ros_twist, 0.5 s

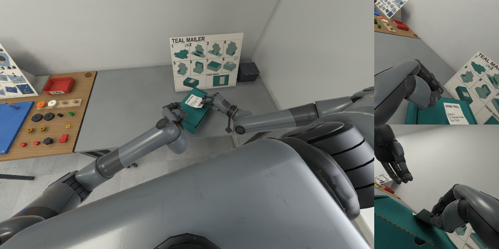R 460 -245 918, 67 46 -58, 50 29 81, 0, tips 16 39 123, 24 51 124, 6 54 124, -14 43 57. L 455 -105 965, 59 -69 -42, -73 -68 10, 0, tips 16 -44 120, 24 -49 124, 6 -48 123, -13 -47 119. Base. Head -20 63. Camera 110 -22 1457, 43 -16 -89, -34 -94 0

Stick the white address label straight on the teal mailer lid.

right_twist: {linear: {x: -0.006, y: -0.004, z: -0.018}, angular: {x: 0.00, y: 0.00, z: 0.00}}
right_gripper: {position: 0.000}
right_thumb: {thumb_x: 0.000, thumb_y: 0.000, thumb_z: 0.000}
right_index: {index_x: 0.000, index_y: 0.000, index_z: 0.000}
right_middle: {middle_x: 0.000, middle_y: 0.000, middle_z: 0.000}
right_ring: {ring_x: 0.000, ring_y: 0.000, ring_z: 0.000}
left_twist: {linear: {x: 0.000, y: 0.000, z: 0.000}, angular: {x: 0.00, y: 0.00, z: 0.00}}
left_gripper: {position: 0.000}
left_thumb: {thumb_x: 0.000, thumb_y: 0.000, thumb_z: 0.000}
left_index: {index_x: 0.000, index_y: 0.000, index_z: 0.000}
left_middle: {middle_x: 0.000, middle_y: 0.000, middle_z: 0.000}
left_ring: {ring_x: 0.000, ring_y: 0.000, ring_z: 0.000}
cmd_vel: {linear: {x: 0.000, y: 0.000}, angular: {z: 0.000}}
head: {pan: 0.00, tilt: 0.00}
